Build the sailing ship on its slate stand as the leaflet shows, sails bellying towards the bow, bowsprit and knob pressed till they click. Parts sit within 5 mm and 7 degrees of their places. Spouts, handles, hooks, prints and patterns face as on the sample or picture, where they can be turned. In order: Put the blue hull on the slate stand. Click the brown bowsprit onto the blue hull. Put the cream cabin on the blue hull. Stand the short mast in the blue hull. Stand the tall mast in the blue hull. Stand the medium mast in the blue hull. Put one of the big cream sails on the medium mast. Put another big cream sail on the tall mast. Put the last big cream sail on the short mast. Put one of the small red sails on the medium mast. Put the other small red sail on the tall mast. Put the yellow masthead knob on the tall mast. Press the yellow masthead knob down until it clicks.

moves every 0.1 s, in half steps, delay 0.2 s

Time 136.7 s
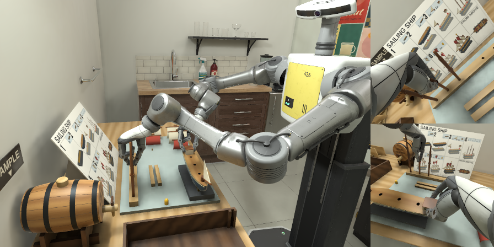C520 R508611474507589456401502487013t515531634i519572636m507549568r489547560e539565587 L457605432495600495600505503000t517460634i517439635m507453574r489456565e556573383

Rt515533487 L503454501t501489496m500500497r500499497
Rt515532487 L510442505t501490496m500500497
Rt515532487 L521424511500502500500t501490496m500499497r500499499
Rt515533487 L541422523500506500500t501490497
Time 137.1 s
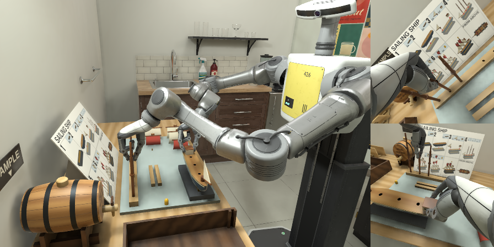C520 R508611474507589456401502487013t515531634i519572636m507549568r489547560e539565587 L457599432495600495600505503000t517460634i517439635m507453571r489455562e555570383

Rt515533487 L564438537500508500500t501489497e499482487
Rt515533487 L583458549500510500500t501489497
Rt515532487 L595476556499514498500t501489497
Rt515532487 L599488556499514498500t501489497
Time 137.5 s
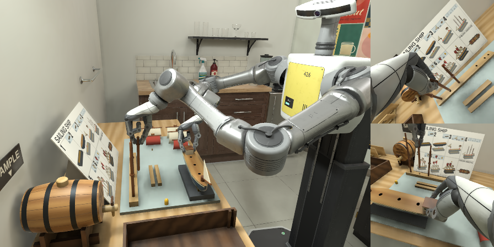C520 R508611474507589455401502487013t515531634i519572636m507549568r489547560e539565588 L465584436494600495600506500000t517460634i517439635m507452568r489454561e554565381

Rt515532487 L600492558499514498500t501489497i502510497
Rt515533487 L600492560500514496500t500489496
Rt515533487 L600492560500516496500t500489496e499510509
Rt515532487 L598496559501514497500t500490496i501511496e498510511
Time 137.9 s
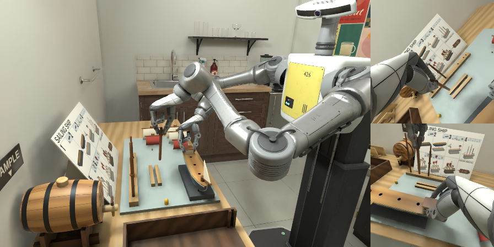C520 R508611474507589455401502487013t515531634i519572636m507549568r489547560e539566588 L484581448493600495599506491000t517460634i517439635m507452568r489454561e556568379

Rt515532487 L595504556499514498500t500490497
Rt515532487 L575516544499512498500t500490497
Rt515533487 L547528527t500490497
Rt515533487 L522528513t500489496
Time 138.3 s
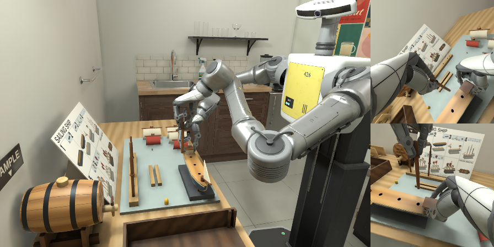C520 R508611474507589456401502487013t515531634i519572636m507549568r489547560e539566587 L504580460493600496598506481000t517460634i517439635m507452568r489454561e556571382

Rt515532487 Lt500489496
Rt515532487 L504504500501502497500t500489496
Rt515532487 Lt500489497
Rt515533487 Lt500489497
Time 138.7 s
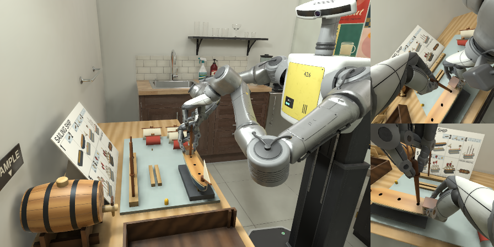C520 R508611474507589456401502487013t515531634i519572636m507549568r489547560e539566587 L510585464494600496597505478000t517460634i517439635m507452568r489454561e557575383

Rt515533487 Lt500489497
Rt515532487 Lt500489496
Rt515532487 Lt500489496
Rt515532487 Lt500489496
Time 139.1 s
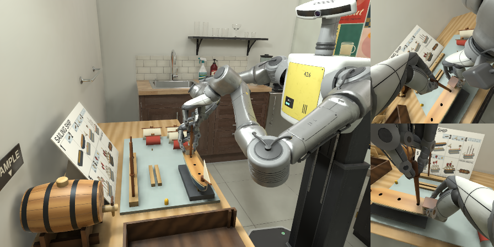C520 R508611474507589456401502487013t515531634i519572636m507549568r489547560e539566587 L510585464495600496597504477000t517460634i517439635m507452568r489454561e557575383

Rt515532487 L502500499t500489497
Rt515532487 L499504498499498498500t500489497
Rt515532487 L499506498499498496500t500489497
Rt515532487 L502508499t500489496
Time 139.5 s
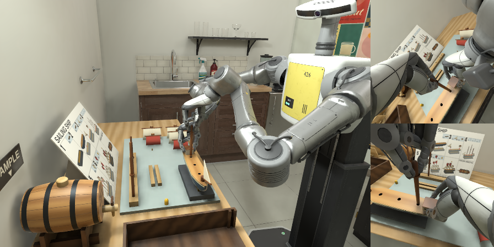C520 R508611474507589456401502487013t515531634i519572636m507549568r489547560e539566587 L510585464495600496597504477000t517460634i517439635m507452568r489454561e557575383

Rt515532487 L502510499t500489496
Rt515532487 L502512499t500489496
Rt515532487 L502514499t500489496
Rt515532487 L502520499t500490497
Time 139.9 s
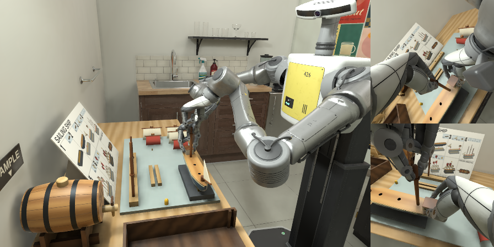C520 R508611475507589455401502487013t515531634i519572636m507549568r489547560e539566587 L509587464496600496598503478000t517460634i517439635m507452568r489454561e558576383

Rt515532487 L500524500t500490497
Rt515532487 L502522499t500490497
Rt515532487 L502520499t500490497
Rt515532487 L502520499t500490497
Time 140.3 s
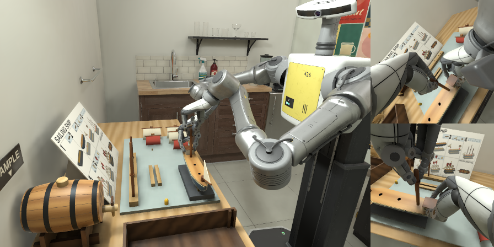C520 R508611474507589456401501487013t515531634i519572636m507549568r489547560e539566587 L509590464496600496598503478000t517460634i517439635m507452568r489454561e559577383

Rt515532487 L502518499t500490497
Rt515532487 Lt500490497
Rt515532487 L502504499t500490497
Rt515532487 L501500497t500490497
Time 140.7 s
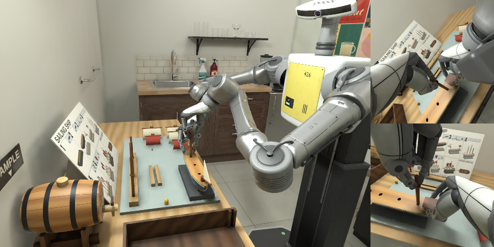C520 R508611474507589456401501487013t515531634i519572636m507549568r489547560e539566587 L509593464496600496598503478000t517460634i517439635m507452568r489454561e560579383

Rt515532487 L501496497t500489497
Rt515532487 Lt500489497
Rt515532487 Lt500489497
Rt515532487 Lt500489496
Rt515532487 Lt500489496
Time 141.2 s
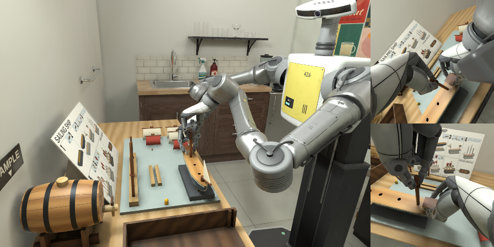C520 R508611474507589456401502487013t515531634i519572636m507549568r489547560e539566587 L509592464496600496598503478000t517460634i517439635m507452568r489454561e560579383

Rt515532487 Lt499489496
Rt515532487 Lt499489496
Rt515532487 Lt500494498i501505498
Rt515532487 L502500499t500500501i500500501
Rt515532487 Lt500501500i500499500
Rt515532487 L502496499
Rt515532487 L502490499t500501499i500499499
Rt515532487 L503482501
Rt515532487 L503472501t499505500i499495500m500500501
Rt515532487 L504464499t499508500i499491500m500500502r500502505
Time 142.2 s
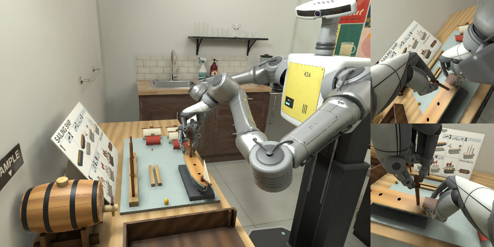C520 R508611474507589456401502487013t515531634i519572636m507549568r489547560e539566587 L509591464496600496598503478002t516463634i517437635m507452568r489454561e559579383

Rt515532487 L504470499t499509500i499490500m500501508r500503507
Rt515532487 L502484499m499501505r500502507
Rt515532487 Lm499503505r500500506
Rt515532487 L502498499m500502504r500500504
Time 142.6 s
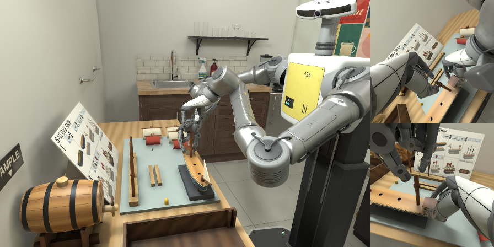C520 R508611474507589456401502487013t515531634i519572636m507549568r489547560e539566587 L509586464496600496598503478014t515471634i516428635m507453573r489457566e557576383

Rt515532487 Lm500501504
Rt515532487 L501490497
Rt515532487 L495474493502500499500m500499502e493474488
Rt515532487 L479464480504500500500e493448466
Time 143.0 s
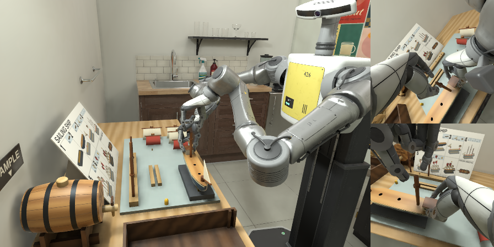C520 R508611474507589456401502487013t515531634i519572636m507549568r489547560e539566587 L509585464496600496598503478015t515472634i516426635m507455577r489457571e557575384

Rt515532487 L456464459508500499500m500499502e504448449
Rt515532487 L437466438512498498500
Rt515532487 L427468428516498498500
Rt515532487 L424472425516498498500
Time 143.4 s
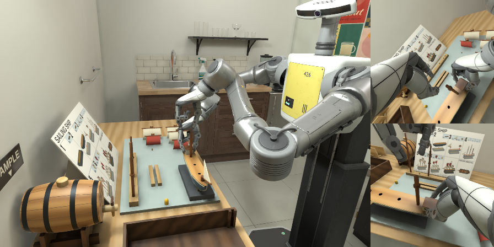C520 R508611475507589455401502487013t515531634i519572636m507549568r489547560e539566587 L503579458497600500598503478016t515472634i516426635m507454579r489457571e556567378

Rt515532487 L422476425516498498500e517502476
Rt515532487 L421478423515498501500e513504484
Rt515532487 L423484423515498501500
Rt515532487 L423486423517496500500
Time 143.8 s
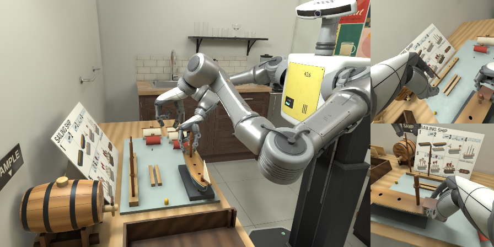C520 R508611474507589456401502487013t515531634i519572636m507549568r489547560e539566588 L486573443500599511598503480016t515472634i516426635m507454580r489457571e560564370

Rt515532487 L423490423517496500500
Rt515532487 L427498421517496500500
Rt515532487 L430512418516496498500
Rt515532487 L442534422516498498500
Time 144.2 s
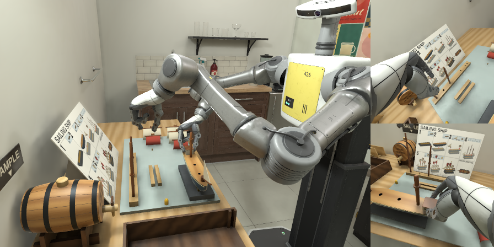C520 R508611474507589456401502487013t515531634i519572636m507549568r489547560e539565588 L470571427500597523598504482016t515472634i516426635m507454580r489457571e562563367

Rt515532487 L459562432515498501500
Rt515532487 L480586448513496499500
Rt515532487 L494596464511496500500
Rt515532487i503467486 L505590490507498502500
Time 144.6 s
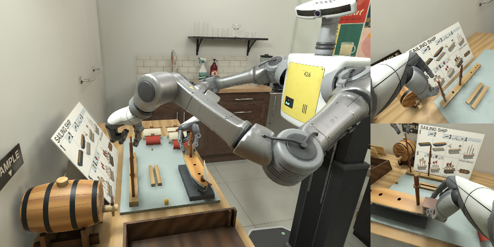C520 R508611474507589456401502487013t515531634i519572636m507549568r489547560e539565588 L459580412501594535599505484016t515472634i516426635m507454580r489457571e563564367

Rt515532487 L509574518504500500500
Rt515533487i504468487 L510554537
Rt515533487i505469488 L509540539
Rt515533487 L507522529
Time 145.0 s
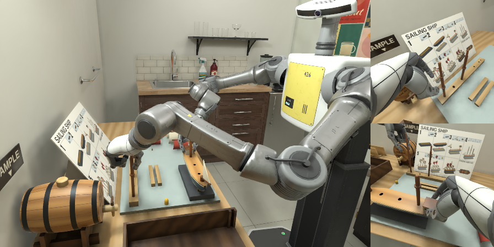C520 R508611474507589456401501487013t515531634i516572635m507549568r489547560e539565588 L459597411502592540599505485016t515472634i516426635m507454580r489457571e567574367

Rt515532487i501466485 L506510515
Rt516534486i489465482
Rt516534486
Rt515534486i502468486
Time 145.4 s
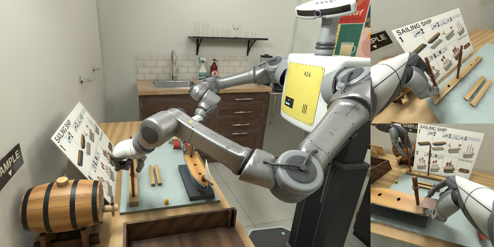C520 R508611474507589456401502488013t515531634i525571636m507549568r489547560e539566587 L460601416501592539599505485016t515472634i516426635m507454580r489457571e568578370

Rt515534486i504470488
Rt515534486 L503496501
Rt516534486i503468486
Rt515533487i499465485
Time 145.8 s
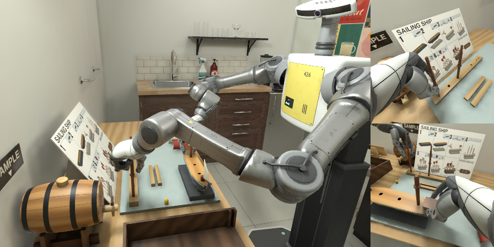C520 R508611474507589456401502487013t515531634i522572636m507549568r489547560e539565588 L460601416501592539599505485016t515472634i516426635m507454580r489457571e568578370

Rt515533487i501466486 L502502499t500498500i500502500
Rt515533486i505470488 L503508501t501496500i500504500
Rt515533487 L503514501
Rt515533487i506469488 L503514501t501497500i500504500
